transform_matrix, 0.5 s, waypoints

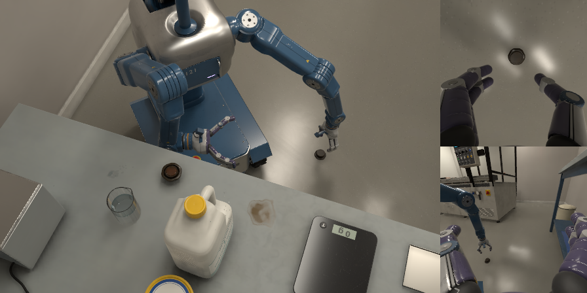R 436 9 687, 42 91 1, 91 -42 1, 126, tips 0 -94 132, 12 94 134, -12 92 134. L 342 524 154, 0 -1 -100, -100 0 0, 71, tips 0 45 145, 12 -43 146, -12 -43 146. Camera 1166 -308 2036, -47 17 -87, 41 91 -5
right matrix: -0.017 0.907 0.421 0.436 -0.003 -0.421 0.907 0.009 1.000 0.014 0.010 0.687; gripper: 0.126; thumb: 0.000 -0.094 0.132; index: 0.012 0.094 0.134; middle: -0.012 0.092 0.134
left matrix: -0.002 -1.000 -0.003 0.342 -1.000 0.002 -0.009 0.524 0.009 0.003 -1.000 0.154; gripper: 0.071; thumb: 0.000 0.045 0.145; index: 0.012 -0.043 0.146; middle: -0.012 -0.043 0.146

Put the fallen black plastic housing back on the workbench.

right matrix: -0.017 0.907 0.421 0.436 -0.003 -0.422 0.907 0.010 1.000 0.014 0.010 0.598; index: 0.012 0.094 0.133; middle: -0.012 0.094 0.133
left matrix: -0.002 -1.000 -0.005 0.343 -1.000 0.002 -0.009 0.524 0.009 0.005 -1.000 0.065; gripper: 0.070; thumb: 0.000 0.044 0.145; index: 0.012 -0.043 0.147; middle: -0.012 -0.043 0.147
